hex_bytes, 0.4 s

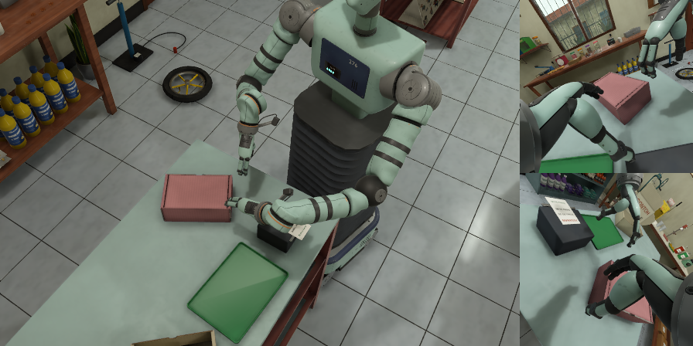R -21 1237 950, 2 100 7, -29 7 -95, 60, tips 13 3 104, 18 76 105, 4 75 105. L -18 1238 782, -3 90 43, 95 15 -26, 81, tips 13 19 98, 18 -98 99, 3 -98 100. Base. Camera 2180, 1 80 59, 100 -2 0

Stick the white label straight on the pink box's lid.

7F27FE8038008008004208008008008008008008008008008028F37E487E7B48640008017998417F385E8447FF883841800800800
